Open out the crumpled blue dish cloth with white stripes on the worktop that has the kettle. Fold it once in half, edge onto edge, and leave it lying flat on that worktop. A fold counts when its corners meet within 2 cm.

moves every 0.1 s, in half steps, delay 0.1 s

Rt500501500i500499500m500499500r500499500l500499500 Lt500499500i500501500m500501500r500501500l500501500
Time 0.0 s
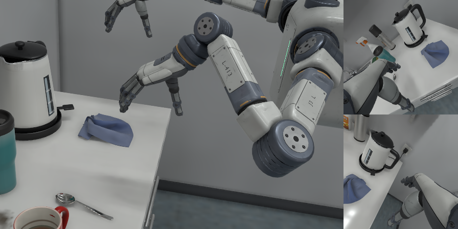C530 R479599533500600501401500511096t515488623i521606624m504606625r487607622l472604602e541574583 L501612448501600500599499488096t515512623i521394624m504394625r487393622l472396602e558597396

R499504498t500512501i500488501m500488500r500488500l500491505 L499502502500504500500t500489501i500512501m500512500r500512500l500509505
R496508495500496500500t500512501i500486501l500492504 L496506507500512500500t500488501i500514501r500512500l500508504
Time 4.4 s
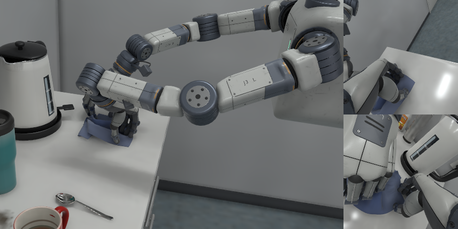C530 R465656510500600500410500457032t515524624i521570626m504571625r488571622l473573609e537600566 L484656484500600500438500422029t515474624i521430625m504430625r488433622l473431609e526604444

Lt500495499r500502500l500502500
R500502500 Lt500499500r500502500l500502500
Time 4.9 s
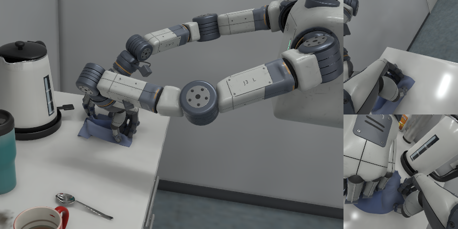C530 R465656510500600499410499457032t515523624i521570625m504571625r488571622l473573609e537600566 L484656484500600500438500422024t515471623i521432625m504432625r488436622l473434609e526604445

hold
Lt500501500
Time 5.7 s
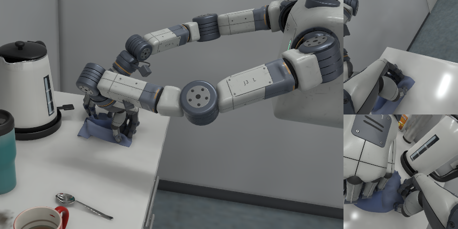C530 R465656510500600499410500457024t515526624i521565626m504565625r488565622l473568609e537600566 L484656484500600500438500422019t515469623i521435625m504434625r488437622l473435609e526605445

Rt500504500i500494500m500494500r500494500l500495500 Lt500498500i500502500
Rt500505500i500494500m500494500r500494500l500495500 Lt500498500
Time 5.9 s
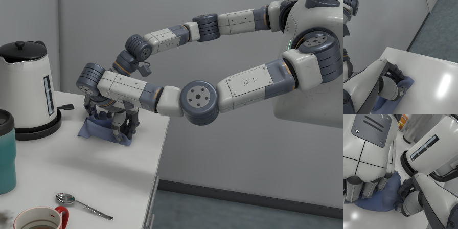C530 R465656510500600499410500457019t515527624i521561626m504562626r488560622l473564609e537600566 L484656484500600500438500422016t515467623i521436625m504435625r488438622l473436609e526605445

Rt500505500i500494500m500494500r500494500l500495500 Li500502500m500501500r500501500l500501500
Rt500505500i500494500m500494500r500494500l500495500 Lt500498500i500502500m500502500r500502500l500502500
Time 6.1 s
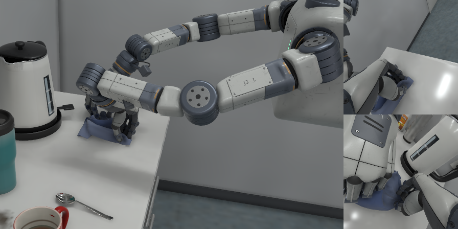C530 R465656510500600499410499457013t515530624i521558626m504558626r487557622l472561609e537600566 L484656484500600500438500422015t515466623i521437625m504435625r488439622l473437609e526605445

Rt500505500i500494500m500494500r500494500l500495500
Rt500505500i500494499m500494499r500494500l500495500 Lt500498500i500502500r500502500l500502500
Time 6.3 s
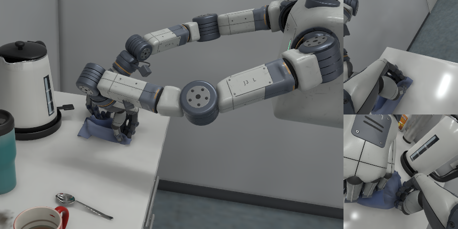C530 R465656510500600499410499457007t515532624i521554626m504554626r487553622l472558609e537600566 L484656484500600500438500422012t515465623i521438625m504436625r488440622l473438609e526605445

Rt500506500i500493498m500494499r500495499l500494500 Lt500498500m500501500
Rt500506500m500495500l500494500 Lm500502500r500502500l500501500
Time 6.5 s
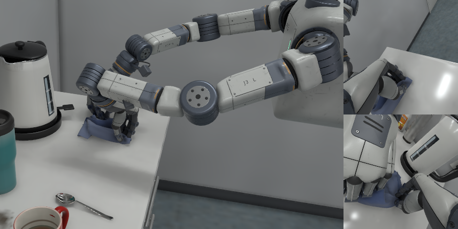C530 R465656510500600499410499457001t515535625i521550625m504551625r487549622l472555609e537600566 L484656484500600500438500422011t515464623i521439625m504437625r488441622l473439609e526605445

Rt500503500i500498500m500498500l500495500 Lt500498500i500501500l500501500
Rt501507498i499497499 Li500502500m500502500r500502500l500502500
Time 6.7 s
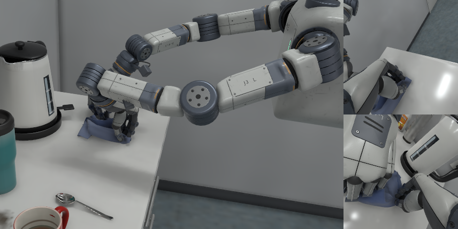C530 R465656510500600499410499457000t515536625i521550625m504548626r487547621l472550610e537600566 L484656484500600500438500422008t515463623i521440624m504439625r488442622l472440609e526605445

Rt501511496i499494498m500497498 Lt500498500
R501508502 L499502498i500502500m500502500r500502500l500502500
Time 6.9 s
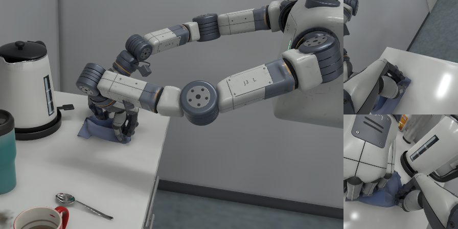C530 R465656510500600499410499457000t515535625i521549625m504549626r487547621l472549610e537600566 L484656484500600500438500422007t515462623i521441624m504439625r488443622l472441609e526605445

R501496502t501511497 L499490498t500498500
R501480502 L500474500i500502500l500502500
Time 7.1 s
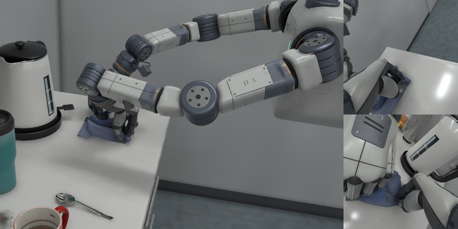C530 R465656510500600500410500457000t514536625i521549625m504548625r487547621l472549609e537600566 L484656484500600500438500422005t515461623i521442625m504440625r488444622l472442609e526605444

R500458500 L499456502t500498500m500502500r500502500
R502446499 L500448500i500502500l500502500
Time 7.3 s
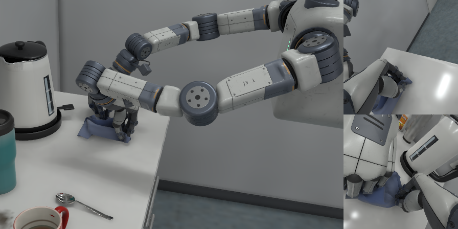C530 R465653510500600500410500457000t514536625i521549625m504548625r487547621l472549609e537598567 L484652484500600500438500422004t515461623i521442625m504441625r488444622l472443609e525603443

R500452500 L500454500t500497499r500502500
R500466500 L500468500i500503500m500502500l500502500
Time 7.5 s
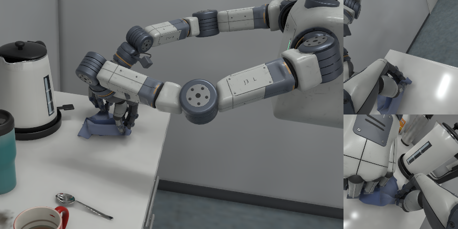C530 R465647510500600500410500457000t514536625i521549625m504548625r487547621l472549609e536595568 L484646484500600500438500422003t515460623i521443625m504442625r488446622l472444609e525602442

R500482500 L500484500i500503499r500501500
Re502506499 Lt501498499r500501500
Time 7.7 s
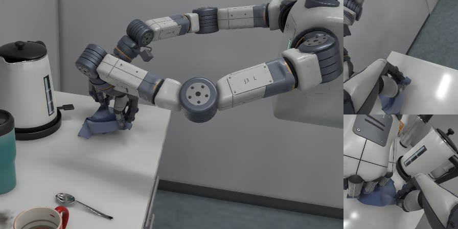C530 R465644510500600500410500457000t514536625i521549625m504548625r487547621l472549609e536594568 L484643484500600500438500422000t515459623i521444625m504443625r488447622l472445609e525601442

Li500502499r500501500l500501500
hold
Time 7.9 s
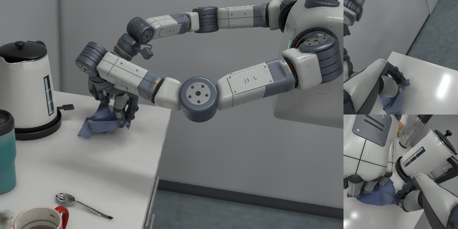C530 R465644510500600500410500457000t514536625i521549625m504548625r487547621l472549609e536595568 L484643484500600500438500422000t515459622i521444625m504444625r488447622l472445609e524601442

hold
R509490502500508500500 L506490498
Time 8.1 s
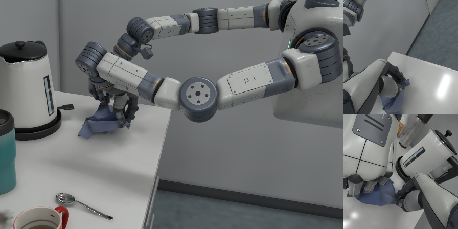C530 R465644510500600500410500457000t514536625i521549625m504548625r487547621l472549609e536595568 L484643484500600500438500422000t515459622i521444625m504444625r488448622l472446609e524601442

R518480505500516500500 L513478494t500498500
R530466511500524500500 L520466488500498500500e508498467
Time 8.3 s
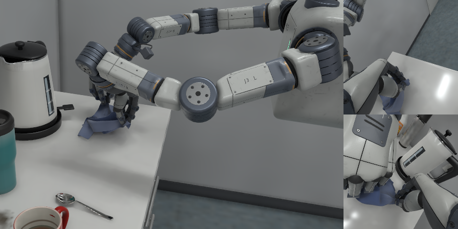C530 R467641510500600499407500462000t514536625i521549625m504548625r487547621l472549609e536595570 L485641484500600500438500422000t515459622i521444625m504444625r488448622l472446609e525602440

R539456514499532498500 L525456485e506486455
R545446515499538498500 L528448482502498499500e507478448
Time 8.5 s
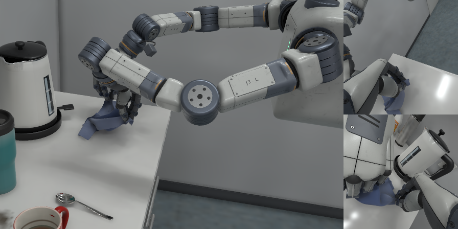C530 R471637512500600499404500473000t514536625i521549625m504548625r487547621l472549609e537593573 L488636482500600500438500421000t515458623i521444625m504444625r488448622l472446609e526600436

R552442515500542500500 L533444483502498499500r500501500e508472446
R556446514500544500500 L535446484e510472452
